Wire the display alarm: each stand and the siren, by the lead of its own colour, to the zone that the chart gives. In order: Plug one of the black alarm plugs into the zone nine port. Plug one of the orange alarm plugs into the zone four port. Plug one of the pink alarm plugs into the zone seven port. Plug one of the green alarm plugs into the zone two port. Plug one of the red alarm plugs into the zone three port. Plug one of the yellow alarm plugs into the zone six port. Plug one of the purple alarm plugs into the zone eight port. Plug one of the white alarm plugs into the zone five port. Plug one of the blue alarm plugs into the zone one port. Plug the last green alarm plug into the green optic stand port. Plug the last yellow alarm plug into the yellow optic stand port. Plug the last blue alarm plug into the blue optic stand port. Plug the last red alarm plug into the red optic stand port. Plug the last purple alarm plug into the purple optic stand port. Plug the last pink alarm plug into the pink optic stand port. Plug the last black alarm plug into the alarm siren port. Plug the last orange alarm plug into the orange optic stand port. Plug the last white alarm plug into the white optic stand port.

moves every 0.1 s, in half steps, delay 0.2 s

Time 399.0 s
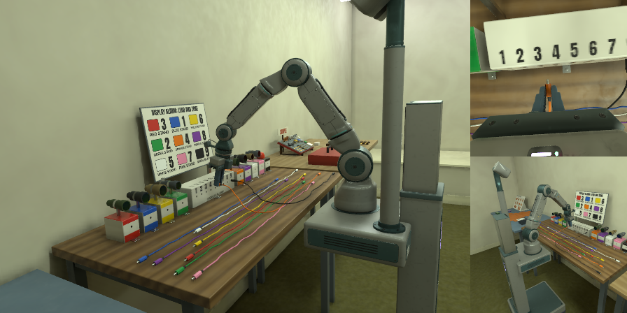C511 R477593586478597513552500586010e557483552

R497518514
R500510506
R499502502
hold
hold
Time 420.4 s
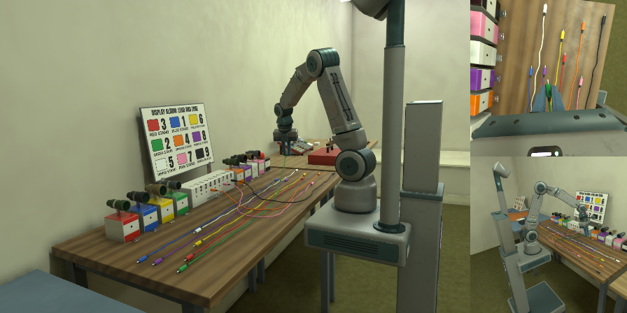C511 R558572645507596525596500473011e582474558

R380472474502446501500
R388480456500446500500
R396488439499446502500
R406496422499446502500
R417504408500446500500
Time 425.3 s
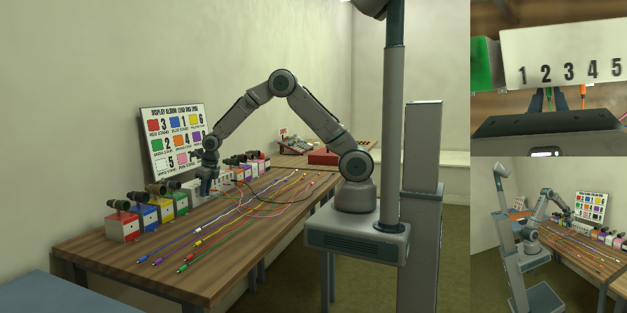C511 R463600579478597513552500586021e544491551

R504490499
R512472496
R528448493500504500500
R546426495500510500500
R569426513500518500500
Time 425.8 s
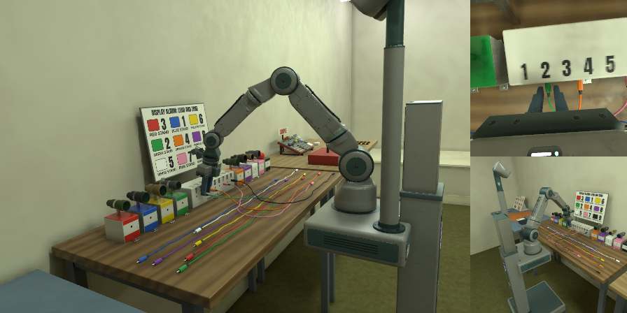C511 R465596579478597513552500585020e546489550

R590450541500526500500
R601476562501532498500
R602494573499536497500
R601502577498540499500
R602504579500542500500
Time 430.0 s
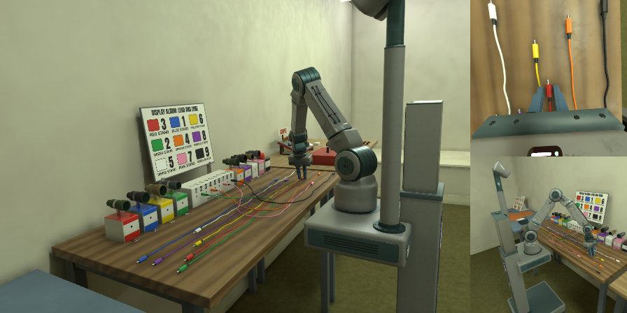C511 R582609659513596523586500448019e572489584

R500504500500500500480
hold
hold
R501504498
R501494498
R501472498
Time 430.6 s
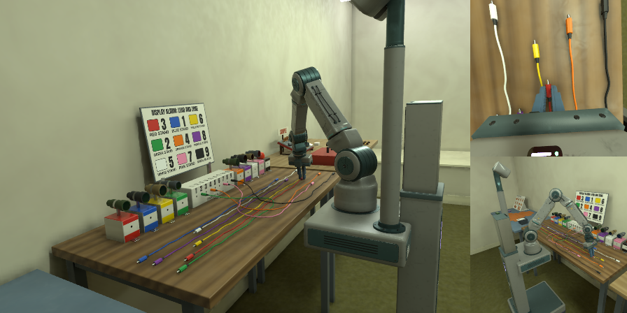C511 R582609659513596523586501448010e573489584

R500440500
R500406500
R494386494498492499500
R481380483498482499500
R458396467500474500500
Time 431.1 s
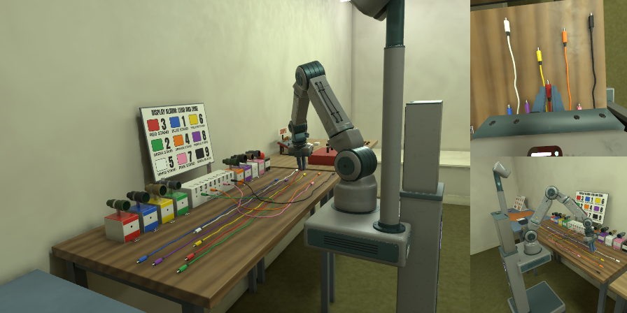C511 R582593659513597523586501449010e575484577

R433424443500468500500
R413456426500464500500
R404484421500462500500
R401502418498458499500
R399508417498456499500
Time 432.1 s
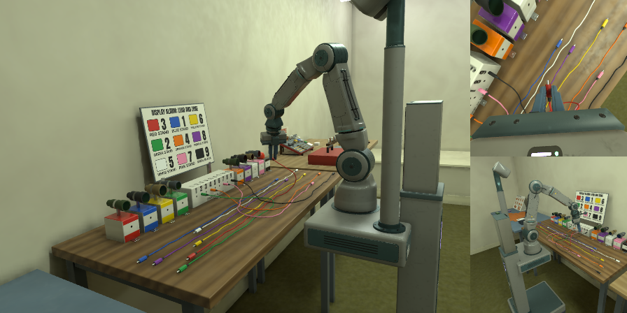C511 R538575623496596526599500517010e586471548

R399510417500454500500
R399508417499456502500
R400508415499456502500
R400510415499458502500
R399510417500460500500
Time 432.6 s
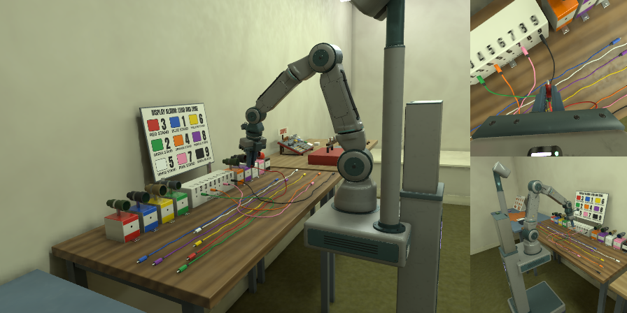C511 R511577600485597522582500557010e581472545

R398520427498462499500
R397540444497466501500
R407560468499472502500
R425576498499480502500
R446572515499490502500
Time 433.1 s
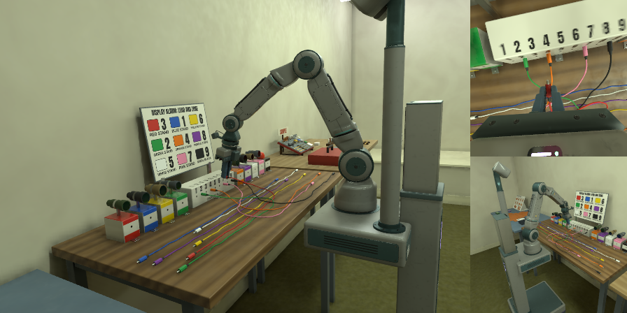C511 R483584581479597515558500582010e566477546

R466554520
R480532514
R490518509500500500500
R496510507
hold
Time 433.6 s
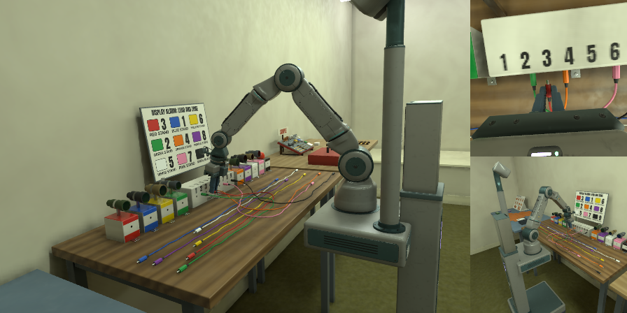C511 R472598583478597513552501585010e550487552

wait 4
R500500500
hold
hold
R496500505
R490498509
R488500511
R486500510
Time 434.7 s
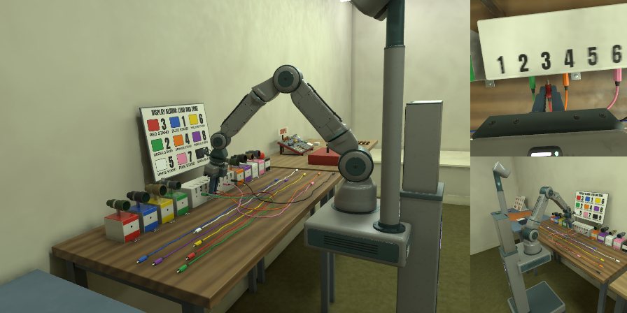C511 R471599584478597513552500585010e549488553

R486500510
R484498509
R484500509
R482500511
R482500511
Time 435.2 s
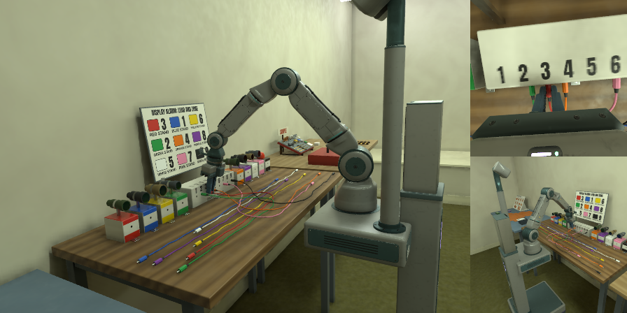C511 R468599586479597512552500585010e547490554

R482500511
hold
hold
R492500506
R497500501
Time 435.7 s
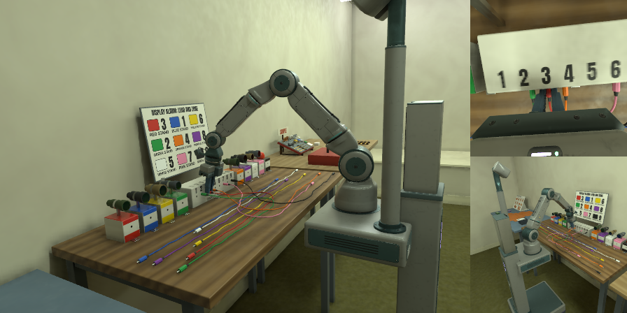C511 R467599587480597512552500585010e546491555

R500500500
R503500499
hold
hold
R503500499500500500510
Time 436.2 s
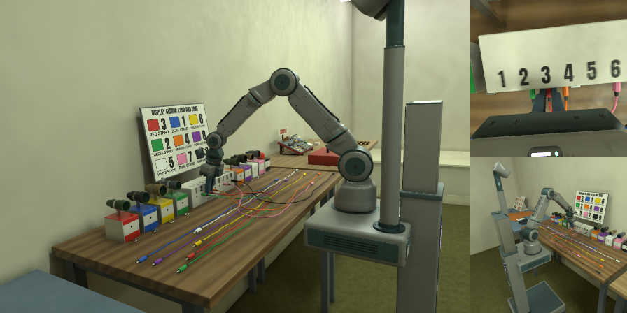C511 R467599587478597513552501585010e547490555

hold
hold
hold
R503490497
R511472493
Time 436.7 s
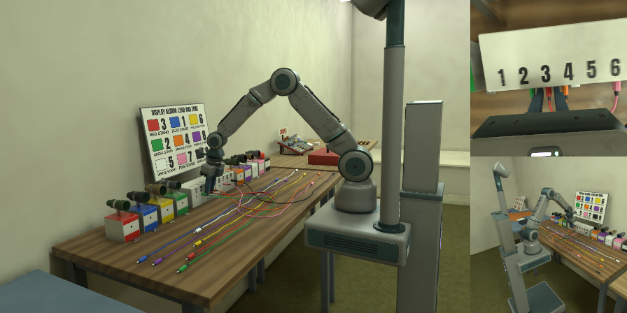C511 R467599587478597513552501585020e547490555

R526450492500502500500
R546428496500506500500
R565428514500514500500
R585450542500522500500
R594476566501528498500
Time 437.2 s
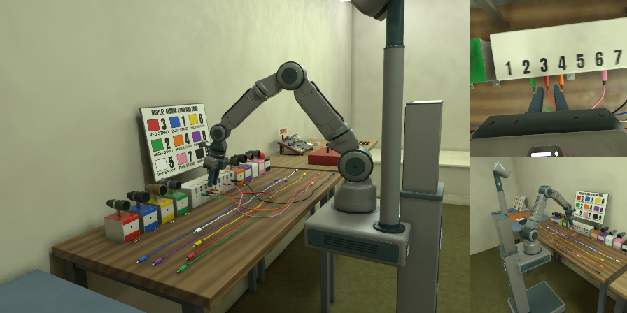C511 R473589585478597513553501584020e555484552

R596494577501532498500
R595502581500536500500
R595502581500538500500
R595502581501538498500
R593502580501540498500
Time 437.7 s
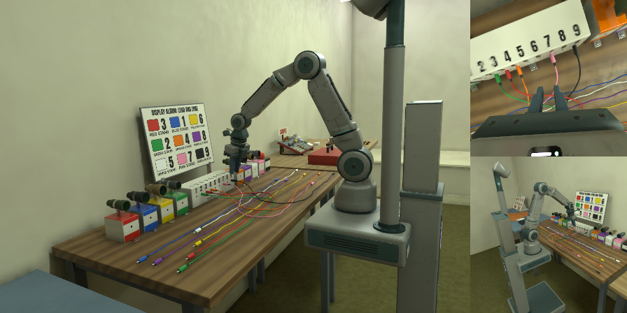C511 R497582602482596519574500567020e569477551

R595504581500542500500
R594502583500542500500
R595502581501542498500
R595504581501542498500
R595504581500542500500
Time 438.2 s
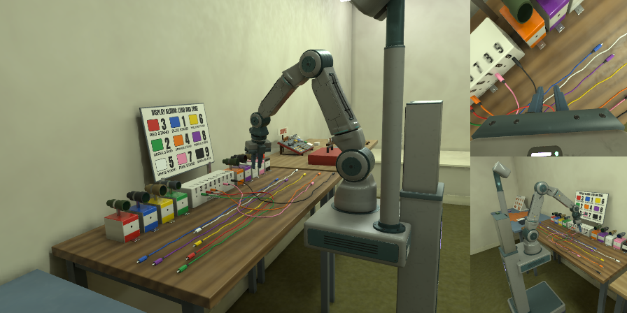C511 R523583624490597524594501535020e575475555

R595502581500542500500
R593502580501542498500
R593504580501540498500
R592502582500538500500
R595502581500536500500
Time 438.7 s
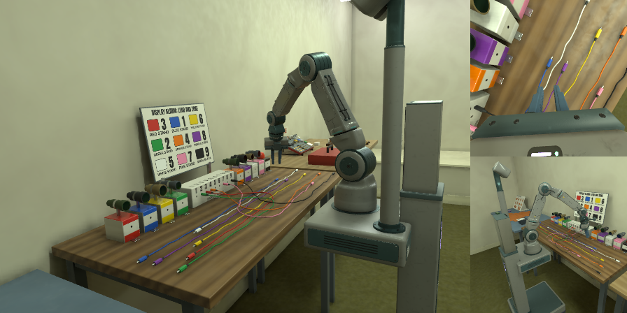C511 R549584646501597526600500496020e576478563

R593506580503534499500
R592514578503532499500
R584528571500528500500
R570544560500522500500
R551548543500514500500
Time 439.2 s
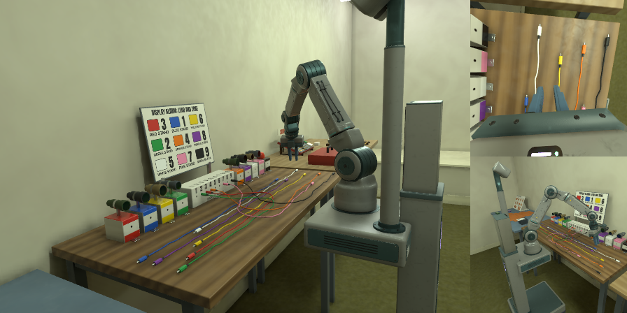C511 R575585668510597524593500463020e576484578

R531540525
R517526512503502499500
R509516505
R504508501
R501504503
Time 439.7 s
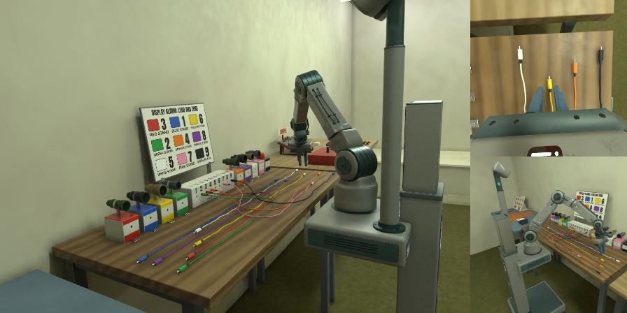C511 R588596678513597522588500452020e577492590

hold
R498500499
hold
hold
hold
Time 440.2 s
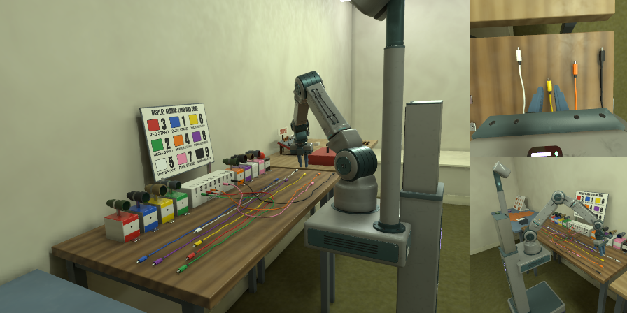C511 R588597679513596523588499452020e576493591

R502520501499500502500
R502542501
R502552501
R502546501
R503532499
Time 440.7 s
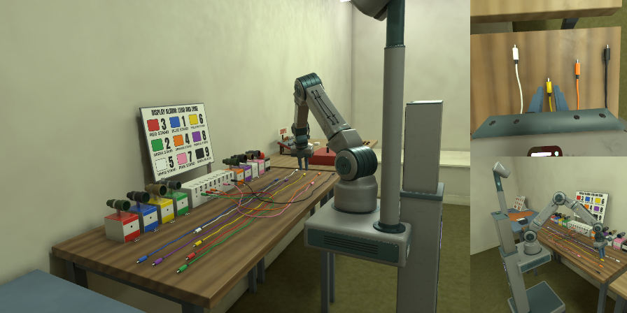C511 R588603679512597523588500452020e577495593

R501518498
R498508499
hold
hold
hold
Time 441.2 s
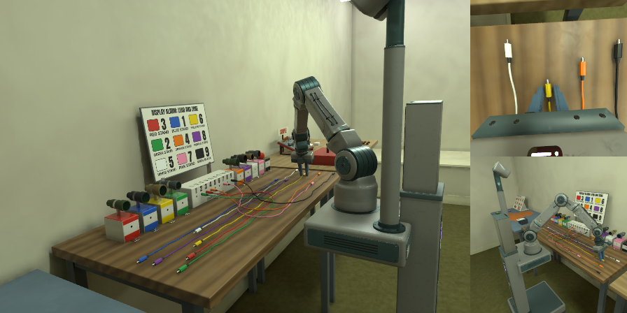C511 R588609679512597523588500452020e576498596

hold
R500500500500500500480
hold
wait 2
R500488500
R500470500
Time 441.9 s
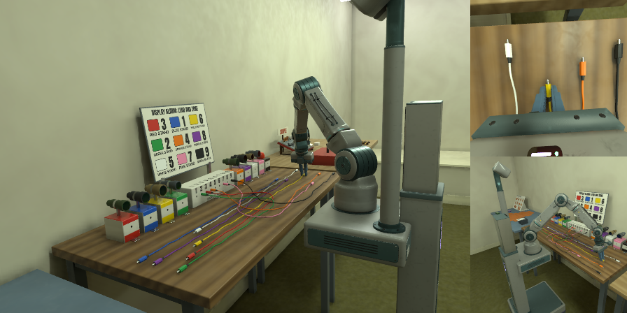C511 R588609679512597523588500452010e576498596

R500440500
R501412498
R496390494500494500500
R486384487500484500500
R466396469500474500500
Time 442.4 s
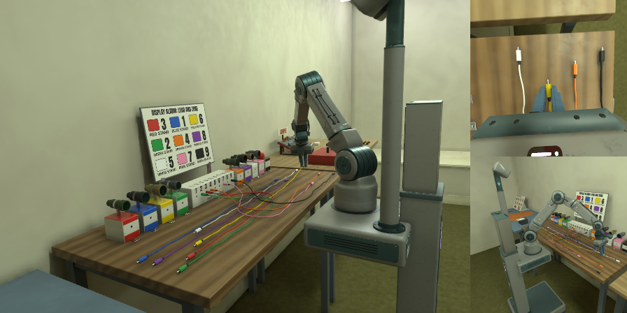C511 R588597679512597523588500452010e577493591

R442418448498468499500
R422450431498466499500
R410480423500462500500
R406500417500460500500
R404508415498458499500
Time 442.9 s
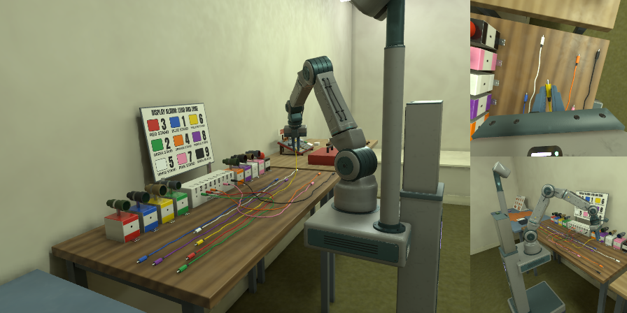C511 R574573666506597525598500478010e581480573

R406510417498456499500
R406510417499456502500
R406510417499454502500
R404508415499454502500
R404508417498454499500
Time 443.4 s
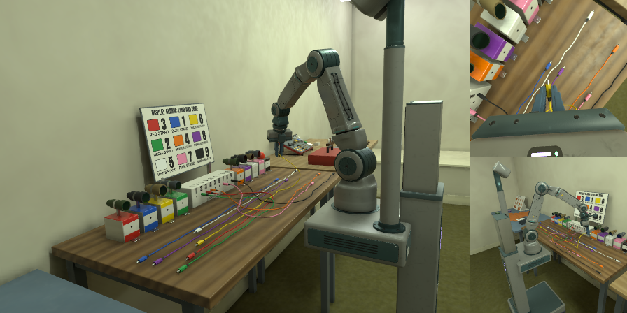C511 R548575643495597526598500519010e582475560

R406510417498454499500
R406510417500456500500
R404510415499458502500
R404510415499458502500
R405512419500460500500
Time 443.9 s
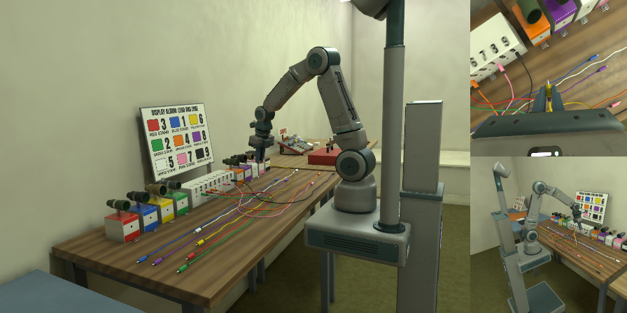C511 R522577620485597521582500558010e581473553

R404524429500464500500
R402544448499468502500
R413564477497474501500
R431576504497482501500
R452568517500490500500
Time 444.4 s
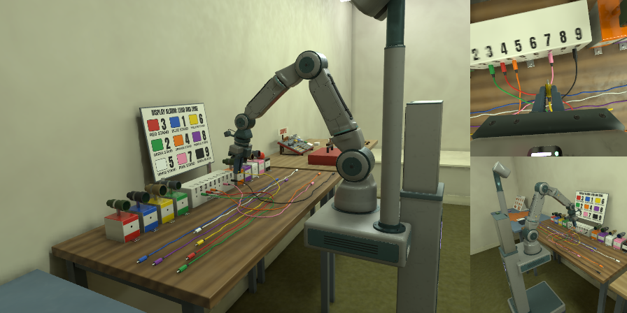C511 R495585602479597515557500582010e571477554

R469548517
R482530511
R491518508
R496508505
hold
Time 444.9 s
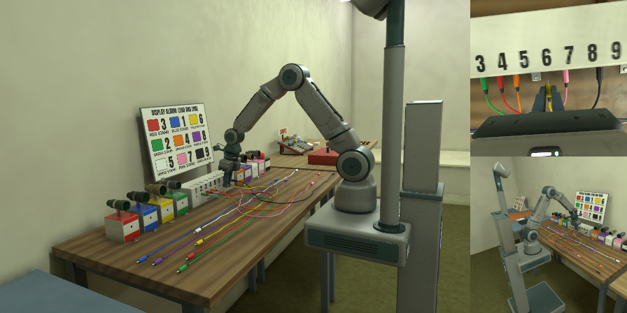C511 R485599605479597513552500585010e557486562

R501500503
hold
R500500500
hold
hold
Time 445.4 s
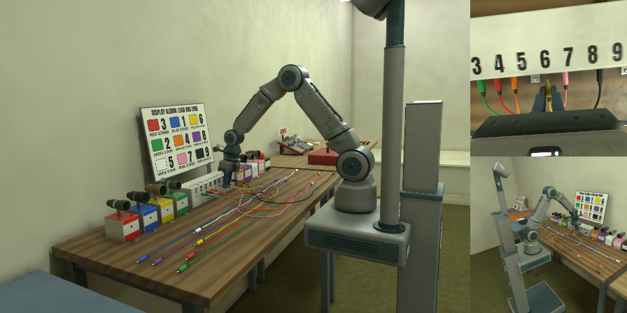C511 R485600606478597513552500585010e556487563

hold
R494500504
R489500509
R486500510
R487500508
R487500508
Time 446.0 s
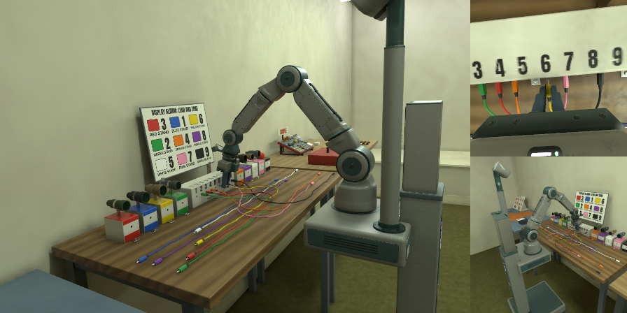C511 R483600607479597513552500585010e555487563

R485500507
R484500509
R482500509
R482500511
R482500511
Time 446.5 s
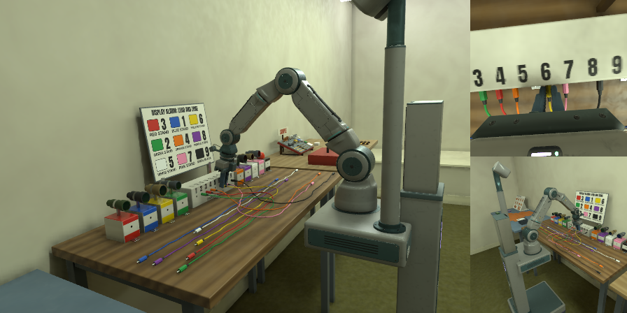C511 R481600608480597512552500585010e553489565

hold
hold
R490500503
R496500501
R499500497
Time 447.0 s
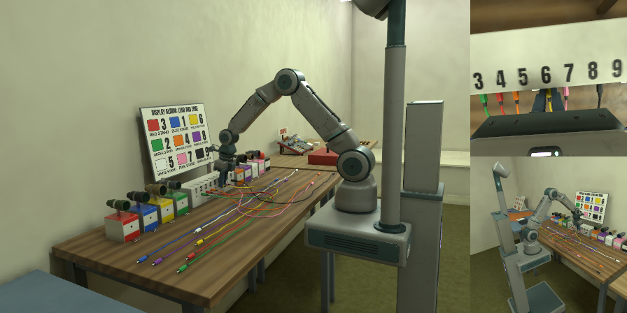C511 R480600609480597512552500585010e552490565

R501500496
hold
hold
R501500496499498502510
R501500496499498502509
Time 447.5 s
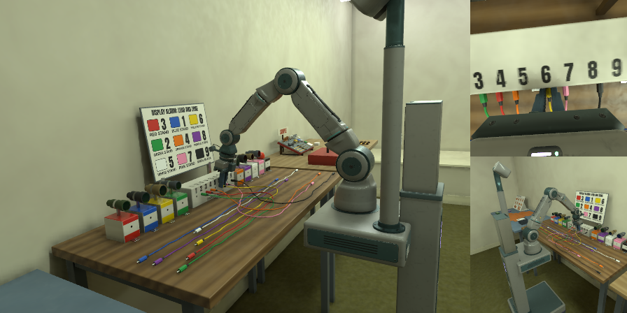C511 R480600609478597513552500585010e553489565

R503498499500500500500
hold
R504490499
R510474495
R519448481500498500500
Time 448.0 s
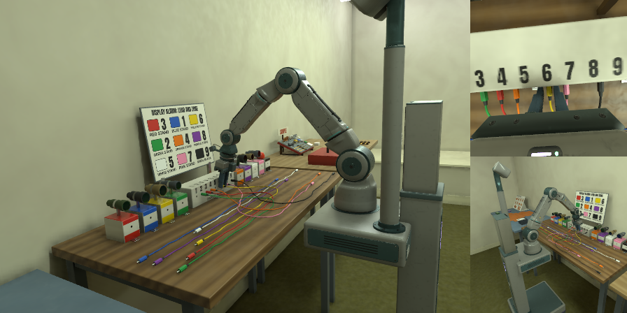C511 R481599608478597513552500586019e553489564

R524426460500492500500
R514428433500484500500
R494452405500478500500
R475478386499472497500
R465494378498468499500
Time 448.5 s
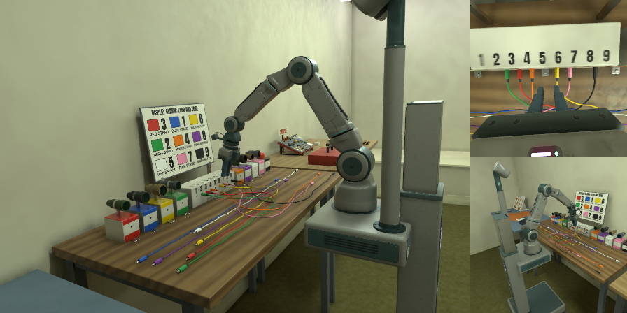C511 R485584597476596512545500590019e563481557

R461500379500464500500
R461502379500462500500
R461502379500460500500
R461502379500458500500
R462502377499458502500
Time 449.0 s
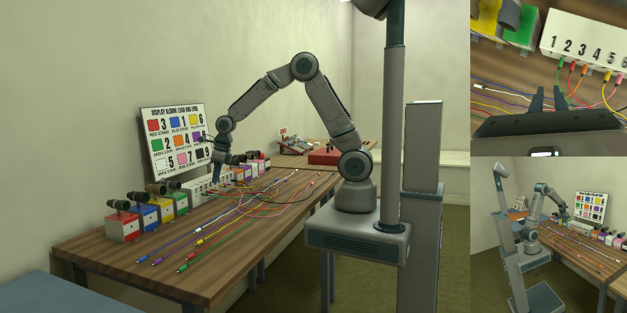C511 R475583564475597504514500599019e563479548

R462502377498458499500
R463502380498456499500
R460502381499456502500
R461502379499458502500
R463502380500458500500
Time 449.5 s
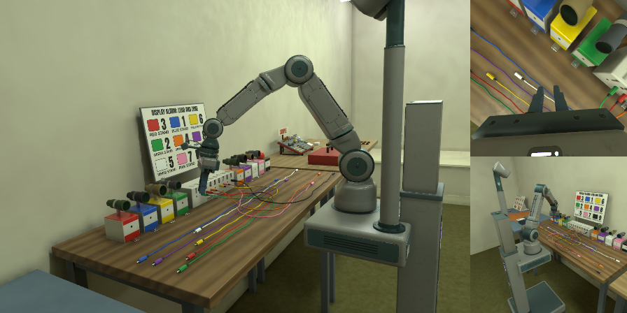C511 R464583531475597493473500596019e556482543

R463502380498458499500
R461502379498458499500
R461502379499460502500
R461502379499464502500
R463504380499466502500
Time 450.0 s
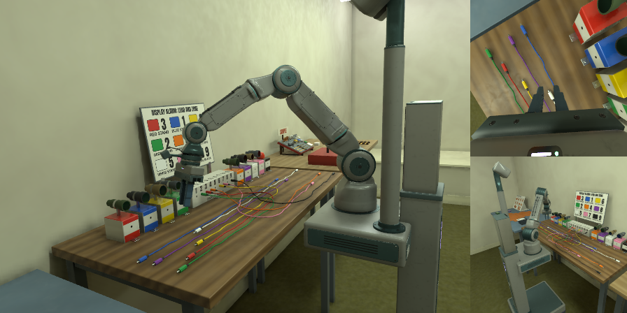C511 R455584501480597485441501581019e542491537

R462512383500468500500
R465526391498472499500
R472544408497476501500
R480548434499484502500
R489540458
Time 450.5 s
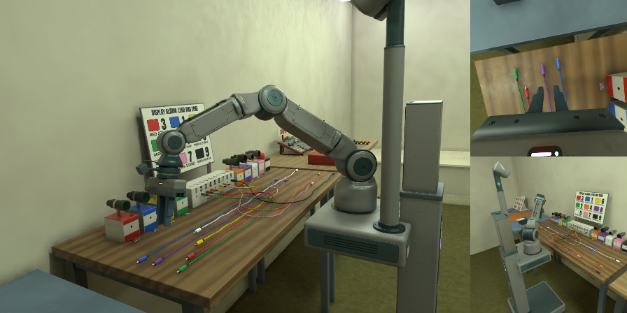C511 R444588467486597478418501557019e527507523

R495528477
R497516490
R498510495
hold
hold
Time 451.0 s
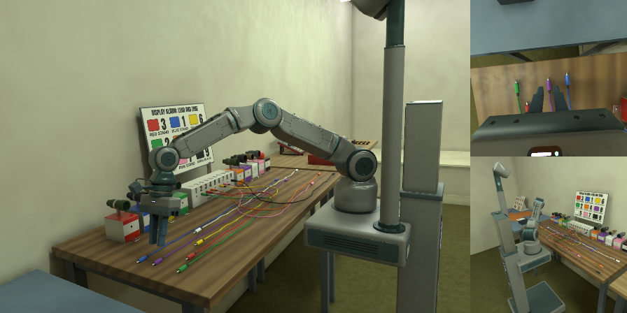C511 R441597458487597478415500553019e522517516

hold
hold
hold
R502520501500498500500
R503542499
R501552498500498500500
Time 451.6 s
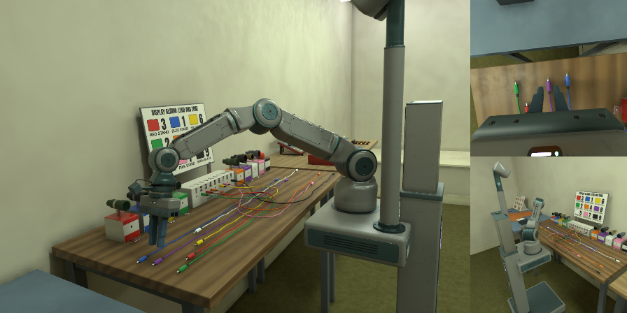C511 R441597458486596478415500553019e522518516

R501548498
R502532501
R502518501
R500508500
hold
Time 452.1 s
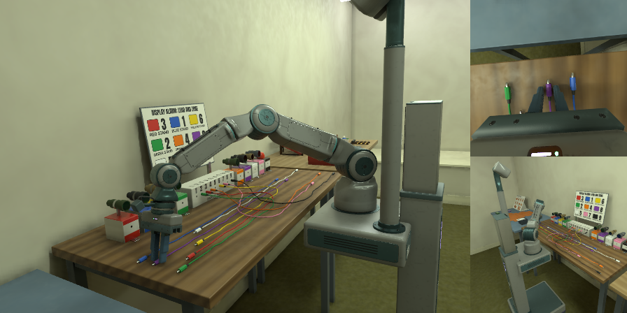C511 R441609458487597477414500551019e520522515

hold
hold
hold
R500500500500500500480
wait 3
R500488500
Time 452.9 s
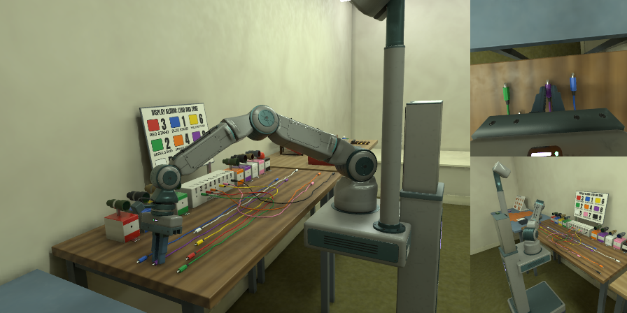C511 R441609458487597478414500552010e519522515

R500468500
R501438503
R501408503
R504388508500502500500
R510382520500508500500
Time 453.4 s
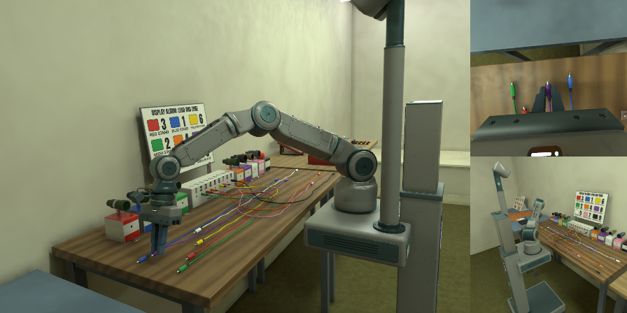C511 R441600458486597478414500552010e521519515

R520394547500516500500
R532418579500522500500
R541450603501526498500
R546478613501528498500
R547498617501530498500
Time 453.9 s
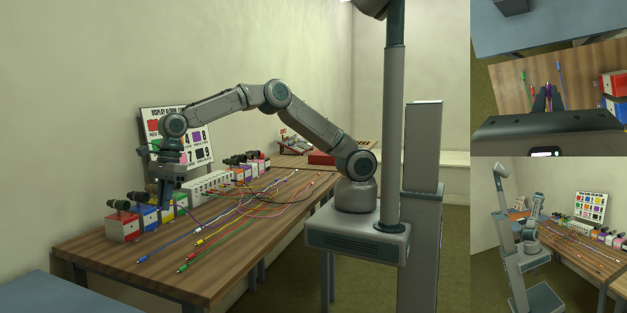C511 R447573470483596479422499562010e531502522

R549506618500532500500
R550506619500534500500
R550506619501534498500
R548506620501536498500
R548508620501536498500
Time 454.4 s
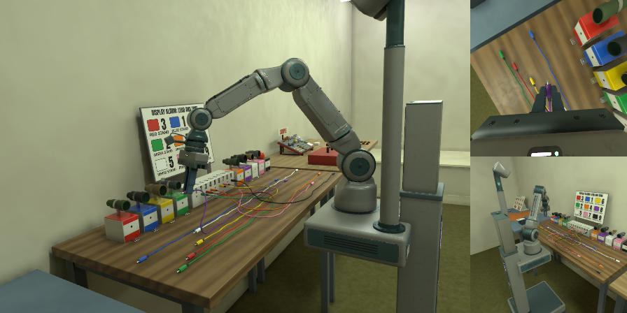C511 R460573502478596485444500583010e549485536

R550508619500536500500
R549506618500538500500
R548506620501538498500
R548506620503538499500
R548506620502538501500
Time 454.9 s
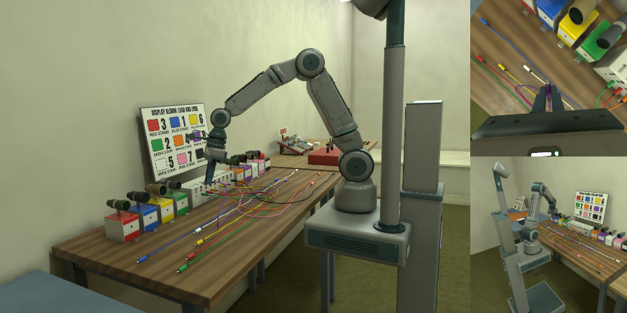C511 R473575535474596493476501597010e565477542

R550506619500538500500
R550508620501536498500
R548508620501536498500
R549506618500536500500
R549506618500534500500
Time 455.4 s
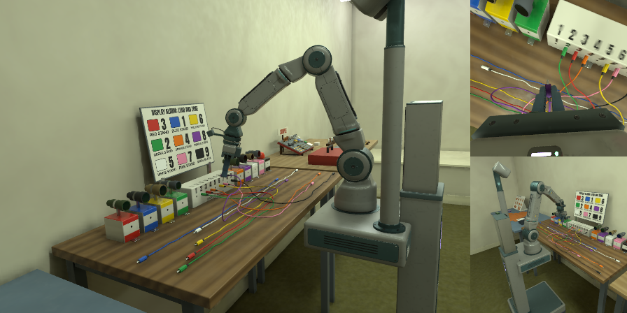C511 R487577568474597503511500599010e574474546

R548506620502530501500
R548508620502528501500
R538520617500528500500
R521540613501526498500
R496562594501520498500
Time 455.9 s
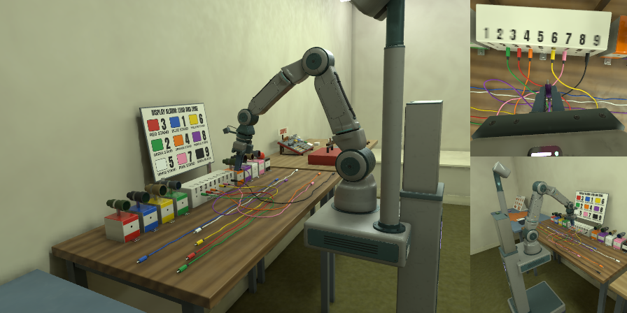C511 R500579600475596510539500592010e576474552

R472576564500512500500
R466570539502506501500
R470552521
R480532510
R488518504
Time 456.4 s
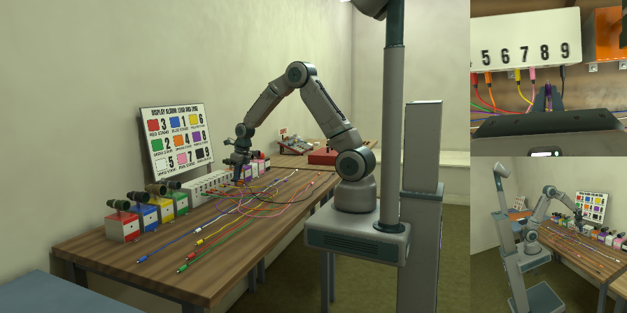C511 R496596619478597513551500586010e564484567

R493510502
hold
hold
hold
hold
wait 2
